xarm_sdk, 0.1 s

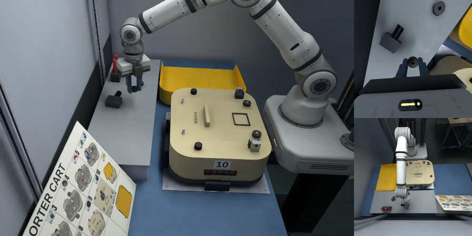R 690 -48 168, 1 -1 -100, -84 -53 0, 28. Base. Camera 554 857 769, -3 -78 -63, -100 -1 6
arm.set_servo_cartesian([690.2, -47.9, 168.2, -179.8, -0.5, -57.7])
arm.set_gripper_position(214)
base.move(0.0, 0.0, 0.0)

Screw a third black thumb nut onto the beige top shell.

arm.set_servo_cartesian([651.0, -3.3, 182.9, -180.3, -0.4, -42.7])
arm.set_gripper_position(2)
base.move(0.1, 0.0, 0.0)
